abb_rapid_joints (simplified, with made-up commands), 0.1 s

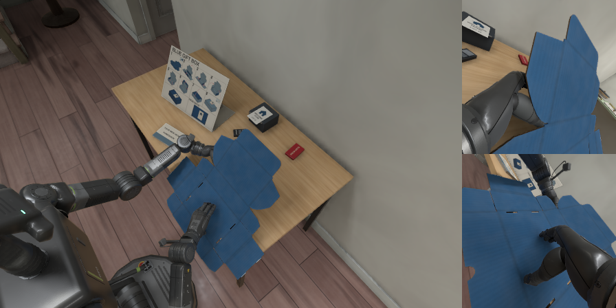R joints 18 21 -45 116 2 -51 8, 455 -9 19, 49 7 -87, 63 66 41, 96, tips 17 -7 123, 21 106 124, 3 105 125, -13 107 122, -28 104 102. L joints 46 8 0 52 79 -61 3, 663 104 104, -3 -96 -27, -100 3 -1, 96, tips 13 10 124, 21 -106 124, 4 -106 126, -13 -107 122, -28 -104 102. Torso joints 264. Base. Camera 310 -396 1091, 33 45 -83, 79 -61 -1
T_ROB_R: MoveAbsJ [18.1,21.2,-44.5,116.4,1.6,-50.9,8.5], v10, fine, tool0;
T_ROB_R: g_MoveTo 96.0;
T_ROB_R: Set_thumb [16.7,-7.5,123.2];
T_ROB_R: Set_index [21.1,106.0,124.1];
T_ROB_R: Set_middle [2.8,104.8,124.6];
T_ROB_R: Set_ring [-12.5,106.7,121.6];
T_ROB_R: Set_little [-28.1,104.4,102.2];
T_ROB_L: MoveAbsJ [46.2,8.0,0.4,52.1,78.9,-60.9,2.9], v10, fine, tool0;
T_ROB_L: g_MoveTo 96.0;
T_ROB_L: Set_thumb [13.2,10.1,123.5];
T_ROB_L: Set_index [21.2,-106.2,124.0];
T_ROB_L: Set_middle [4.0,-106.0,125.5];
T_ROB_L: Set_ring [-12.5,-106.9,121.5];
T_ROB_L: Set_little [-28.1,-104.4,102.2];
Set_torso [263.7];
Set_base [0.0,0.0,0.0];

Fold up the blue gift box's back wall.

T_ROB_R: MoveAbsJ [24.6,21.9,-43.8,112.7,17.5,-58.1,7.9], v300, fine, tool0;
T_ROB_R: Set_thumb [15.2,-11.6,123.1];
T_ROB_R: Set_index [21.1,105.6,124.3];
T_ROB_R: Set_middle [4.4,105.7,125.2];
T_ROB_R: Set_ring [-12.6,106.7,121.6];
T_ROB_R: Set_little [-28.2,104.3,102.2];
T_ROB_L: MoveAbsJ [46.1,7.9,-0.1,51.4,78.0,-60.0,2.5], v50, fine, tool0;
T_ROB_L: Set_thumb [15.0,12.0,123.1];
T_ROB_L: Set_index [21.1,-105.7,124.2];
T_ROB_L: Set_middle [3.8,-105.8,125.5];
Set_base [0.1,0.0,0.0];
